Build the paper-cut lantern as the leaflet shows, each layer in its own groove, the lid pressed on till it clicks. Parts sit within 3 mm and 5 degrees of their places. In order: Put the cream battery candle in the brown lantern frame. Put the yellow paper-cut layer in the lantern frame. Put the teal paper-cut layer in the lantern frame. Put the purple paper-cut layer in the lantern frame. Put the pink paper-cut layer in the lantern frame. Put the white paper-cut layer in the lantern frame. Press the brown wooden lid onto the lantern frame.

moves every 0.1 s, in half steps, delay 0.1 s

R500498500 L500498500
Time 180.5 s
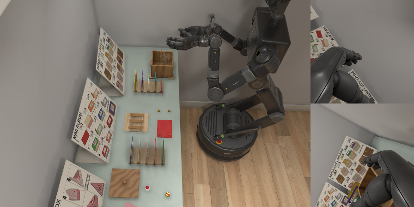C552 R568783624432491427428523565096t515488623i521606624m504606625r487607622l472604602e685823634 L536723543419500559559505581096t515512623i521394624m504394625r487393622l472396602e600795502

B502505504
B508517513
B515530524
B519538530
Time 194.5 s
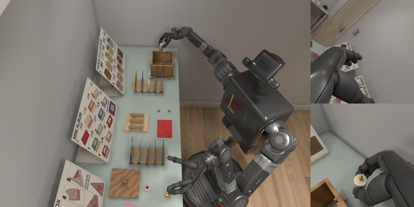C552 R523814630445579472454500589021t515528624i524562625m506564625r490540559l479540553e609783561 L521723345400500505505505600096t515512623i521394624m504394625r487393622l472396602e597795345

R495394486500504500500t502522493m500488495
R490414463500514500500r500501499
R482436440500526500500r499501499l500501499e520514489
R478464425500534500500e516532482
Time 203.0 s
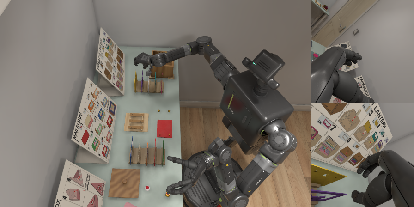C552 R485805567490589544410473535036t515521625i524572626m506572626r490540566l478539559e585762568 L520723345400500505505505600096t515512623i521394624m504394625r487393622l472396602e597795345

R474500464520472481500e459470495
R474500464520472481500e461470493
R475508465520472481500
R477518467519474482500
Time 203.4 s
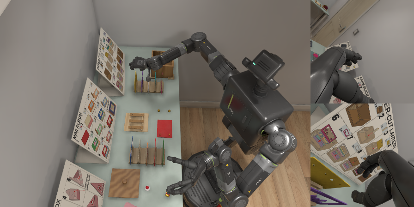C552 R480805560493583555402483513036t515521625i524572626m506572626r490540566l478539559e576754567 L520723345400500505504505600096t515512623i521394624m504394625r487393622l472396602e597795345

R486530477512482489500
R493534487504490496500
R499524496501496499500
hold
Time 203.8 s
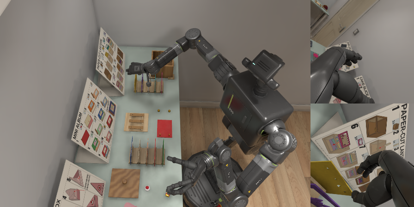C552 R476811556492579561400492498036t515521625i524572626m506572626r490540566l478539559e568746565 L520723344400500505504505600096t515512623i521394624m504394625r487393622l472396602e597795345

hold
hold
hold
hold
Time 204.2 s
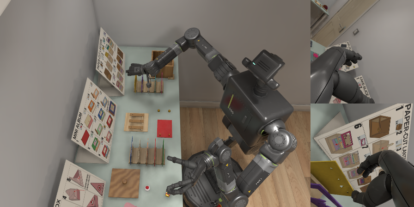C552 R476812556492578561400492498036t515521625i524572626m506572626r490540566l478539559e567746565 L520723345400500505505505600096t515512623i521394624m504394625r487393622l472396602e597795345

R503498497
hold
hold
R503496500
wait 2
R500506497t500506500i499494500m500494500
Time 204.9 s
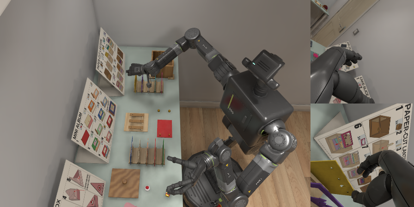C552 R476812556492579561400492498036t515521625i524572626m506572626r490540566l478539559e567746565 L520723345400500505505505600096t515512623i521394624m504394625r487393622l472396602e597795345

R501516499t500511500
R501524499t500505500i500494500m500494500
R501530499t500505500i500494500m500494500
R500526497t500502499i500498499m500498499
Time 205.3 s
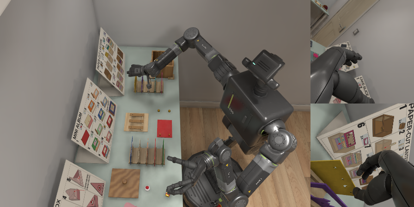C552 R476816556492579561400492498023t515529625i523566626m506566626r490540566l478539559e565744564 L520723345400500505505505600096t515512623i521394624m504394625r487393622l472396602e597795345

R501520499t500510498i499495499m500495498r500500498l501500499
R501510499t499500500i500499500m500499500r500501500l501500500
Rt500505498i500496499m500496499r500500499l500500499
Rt500498501i501500501m500500501r500500501l500500501
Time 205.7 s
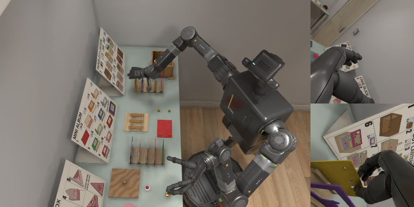C552 R476820556492578562400492498012t515534623i523562625m506562624r490540565l479539559e561741562 L520723345400500505505505600096t515512623i521394624m504394625r487393622l472396602e597795345

Rt500504499i500498499m500498499r500500499l500499500
Rt501508498i499497499m500497499r500500497l500500498
Rt500502501i500496500m500496500r500500501l500500501
Ri500498501m500497501l500500501
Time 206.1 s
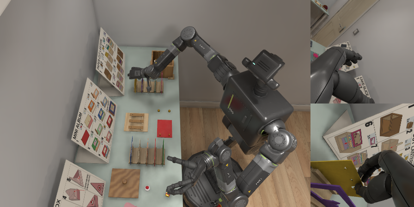C552 R476820556492578561400492498008t515537623i523559624m506560624r490540564l479539559e561741562 L520723345400500505505505600096t515512623i521394624m504394625r487393622l472396602e597795345

Rt499499502i501498501m500497501
Rt500503500i500496500m500496500
Rt500505500i500495500m500495500
Rt500505500i500495500m500495500
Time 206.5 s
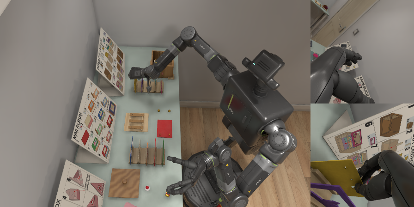C552 R476820556492579561400492498002t515538624i524555625m506555625r490540566l478539560e561741562 L520723345400500505505505600096t515512623i521394624m504394625r487393622l472396602e597795345

R501490499t500503499i500499499m500499499
R501476499t501511496i499496498m499496497r500500498l501500498
R501454499t502519492i498493496m499493495r500500497
R501430499t502520491i498491496m499491495l501501497
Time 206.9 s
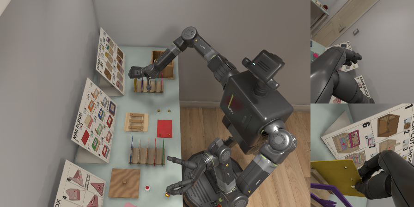C552 R476817556492579561400492498000t515540624i524553625m506554625r490540565l479539559e563742563 L520723345400500505505505600096t515512623i521394624m504394625r487393622l472396602e597795345

R501410499i497490496m499490495r500500497
R503398500r500500497l501500497
R506394503r500500497l500500498
R512394510r500500497l500500498
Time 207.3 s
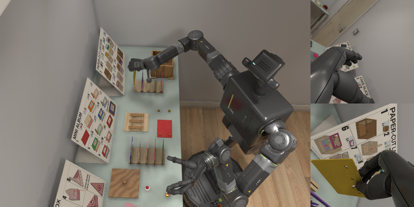C552 R476802556492579561400492498000t515541624i523553625m506553624r490540562l479540556e571751566 L520723345400500505505505600096t515512623i521394624m504394625r487393622l472396602e597795345

R531414526r500500497l500500498
R554452551
R573482571501502501500r500501498l500501498
R580496578e589576495
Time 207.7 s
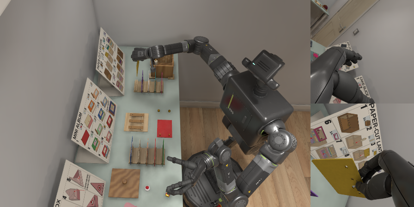C552 R482785561492579561400492497000t515541624i523553625m505553624r490540559l479540553e580761567 L520723344400500505505505600096t515512623i521394624m504394625r487393622l472396602e597795345

R579500577501500501500e589560492
R577500575501500501500r500501499l500501499e587548489
R577500575e581540486
R577498575e578534483
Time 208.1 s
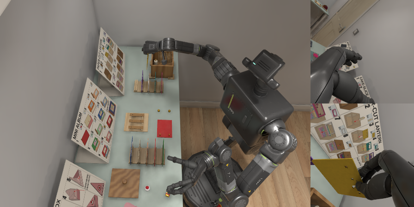C552 R500785580491578561401490498000t515541624i523553625m505553624r490541557l478541552e598775565 L521723345400500505505505600096t515512623i521394624m504394625r487393622l472396602e597795345

R576502574r499501499e571526482
R573506571501500501500e568520482
R558512555
R532520530
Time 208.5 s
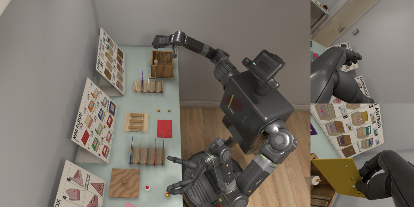C552 R516786595490578562401489498000t515541624i523553625m505553624r490542556l478541551e613781561 L521723345400500505505505600096t515512623i521394624m504394625r487393622l472396602e597795345

R511520512
R500512500
hold
hold
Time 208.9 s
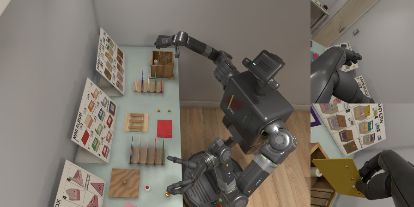C552 R519790598490578562401489497000t515541624i523553625m505553624r490542556l478541551e618783559 L521723345400500505505505600096t515512623i521394624m504394625r487393622l472396602e597795345

R500498497
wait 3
R497498497
hold
Rt501518492m500491496r500501499
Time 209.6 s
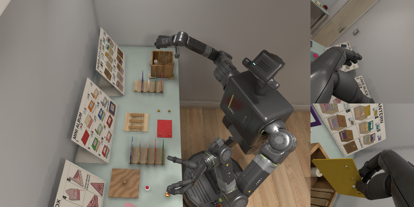C552 R519790598490578562401489498000t515541624i523553625m505553624r490542556l478541551e618783559 L521723345400500505505505600096t515512623i521394624m504394625r487393622l472396602e597795345

hold
hold
R500500497499500499500
R500502497499498496500
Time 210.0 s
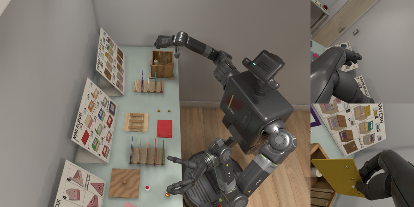C552 R519790598490578562401489498000t515541624i523553625m506552625r490543556l478541551e618783559 L521723345400500505505505600096t515512623i521394624m504394625r487393622l472396602e597795345

R500504497497496494500
R500508497499496496500
R500510497
R500510497500498497500
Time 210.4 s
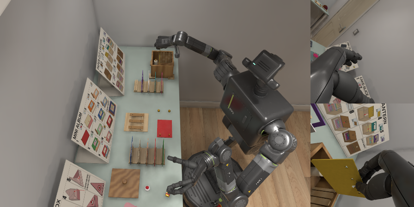C552 R519792597491579560400492495000t515541624i523553625m506552625r490543556l478541551e618782560 L521723345400500505505505600096t515512623i521394624m504394625r487393622l472396602e597795345

R500510497
R500510497
R499510499
R499510499
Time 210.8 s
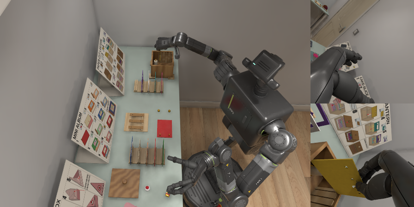C552 R519794598491579560400493495000t514541624i523553625m506552625r490543556l478541551e618783559 L521723345400500505505505600096t515512623i521394624m504394625r487393622l472396602e597795345

R500510497
R500506497
R499502496
hold
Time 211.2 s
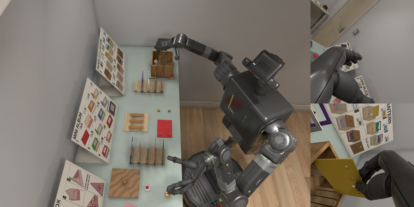C552 R519796598491579560400493495000t514541624i523553625m506552625r490543556l478541551e619784559 L521723345400500505505505600096t515512623i521394624m504394625r487393622l472396602e597795345

hold
R499510499
R499524499
R500542497
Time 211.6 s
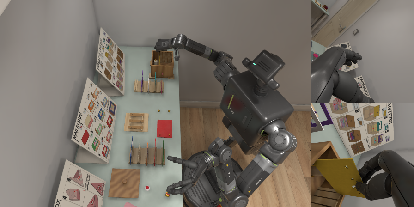C552 R519798598492579560400493495000t514541624i523553625m506552625r490543556l478541551e619784558 L521723345400500505505505600096t515512623i521394624m504394625r487393622l472396602e597795345

R500554497
R500560497
R499560499
R499550496
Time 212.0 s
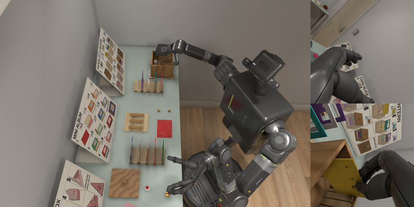C552 R519810598492579560400493495000t515541624i523553625m506552625r490543556l478541551e620788555 L521723345400500505505505600096t515512623i521394624m504394625r487393622l472396602e597795345

R499538496
R500526497
R500520497
R500510497
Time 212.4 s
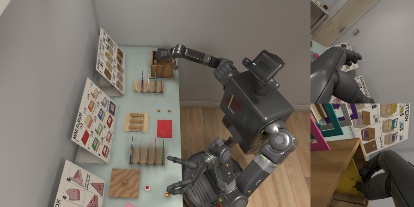C552 R519817598491579560400493495000t514541624i523553625m506552625r490543556l478541551e621791553 L521723345400500505505505600096t515512623i521394624m504394625r487393622l472396602e597795345

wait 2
R500498497t501514495i499493498m499493497
Rt500505498i500498499m500498499
Rt500499500i500501500m500501500
Rt500499500
Rt500498500i500502500m500502500
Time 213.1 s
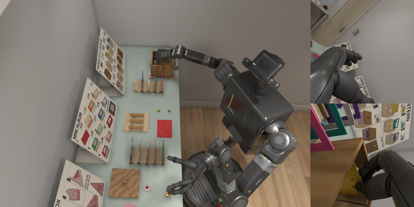C552 R519819597491579560400493495000t514539624i523554625m506554625r490543556l478541551e621792552 L521723345400500505505505600096t515512623i521394624m504394625r487393622l472396602e597795345

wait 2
Rt500501500
Rt501500500i500501500m500502500r500499504l500499502
R501496499t501499500l501498505
R501494499r500498507l500499504
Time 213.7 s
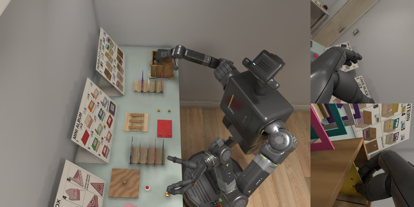C552 R519819597491579560400493495002t514538624i523556625m506556625r490543557l478541552e621792552 L521723345400500505505505600096t515512623i521394624m504394625r487393622l472396602e597795345

R501490499i501501500
R500482497t500499500r500500503l500500502
R499456493r500500502
R496434484r500500502
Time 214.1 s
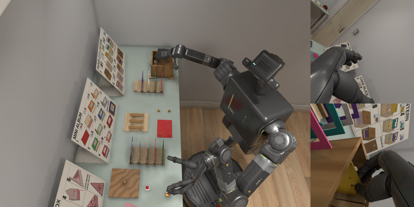C552 R519817598491579560400493495005t515537624i524557625m506557625r490541563l478540556e622791553 L521723345400500505505505600096t515512623i521394624m504394625r487393622l472396602e597795345

R490438452500500500500l501500502
R484460419499502501500
R480480398r500500501
R477492392497502500500l500500501
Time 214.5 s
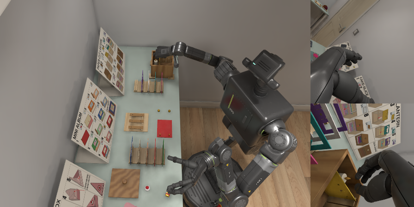C552 R518806589491580560400493495006t515537624i524557625m506557625r490541565l479540558e620790554 L521723345400500505505505600096t515512623i521394624m504394625r487393622l472396602e597795345

R476496391497502500500l500499501e465514495
R477498392499504501500e460512496
R480508398
R482522412499502501500
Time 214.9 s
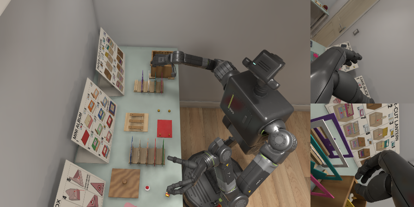C552 R513805567492580559400492497006t515537624i524557625m506557625r490541566l478539559e613793553 L521723345400500504504505600096t515512623i521394624m504394625r487393622l472396602e597795345

R487530443
R494532473
R499522493
hold
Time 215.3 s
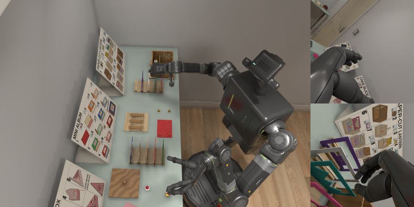C552 R510810555492580559400491498006t515537624i524557625m506557625r490541566l478539559e609797550 L520723345400500504504505600096t515512623i521394624m504394625r487393622l472396602e597795345

hold
hold
R500506497t500496500i500504500m500504500
R500516497m500505500
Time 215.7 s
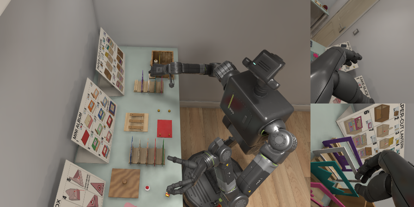C552 R510812554492580559400491498006t515536624i524557625m506557625r490541566l478539559e609798550 L521723345400500505505505600096t515512623i521394624m504394625r487393622l472396602e597795345

R501524499
R501528499
R500526497
R500520497
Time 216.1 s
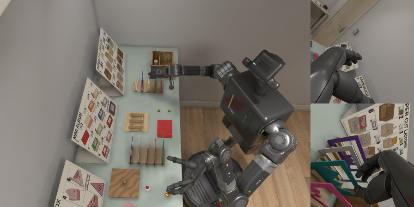C552 R510818554492581559400491498014t515533624i524561625m506562625r490541566l478539559e611799548 L521723345400500505505505600096t515512623i521394624m504394625r487393622l472396602e597795345

R500508497500500500500
R500502497t500499501
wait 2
Rt500505500i500496500m500495500
Rt500506500
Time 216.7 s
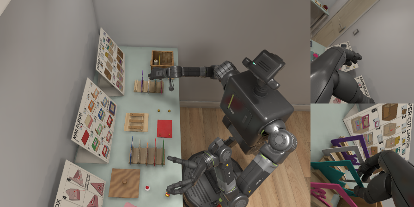C552 R510820554492581559400491498015t515532625i524561625m506562625r490541566l478539559e611800547 L521723345400500505505505600096t515512623i521394624m504394625r487393622l472396602e597795345

Rt500506500i500495500m500495500
Rt500505500i500495500m500495500
Rt500505500i500495500m500495500
Rt500505500i500495500m500495500
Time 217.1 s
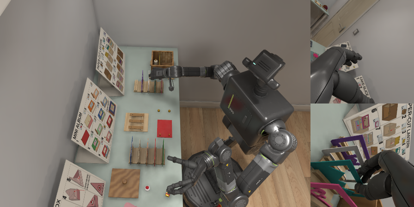C552 R510820554492581559400491498003t515538625i524556625m506556625r490541566l478539559e611800547 L521723345400500505505505600096t515512623i521394624m504394625r487393622l472396602e597795345

R501490499t500505498i499498499m500499499
R501478499t501513495i498496498m500496497r500500498l501501498
R500458497t502521491i497492496m499492495r500500497
R499436499t503521491i498490496m499490495l501500497
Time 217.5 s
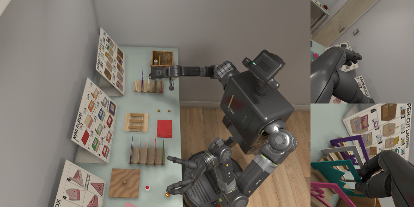C552 R510818554492581558400491498000t515541624i524554625m506554625r490541566l479539559e611799548 L521723345400500505505505600096t515512623i521394624m504394625r487393622l472396602e597795345

R500416497r500500497l501500498e468474528
R500402497r500500497l500500498e458468532
R501394501i497490496l500500498
R503394506r500500497l500500498
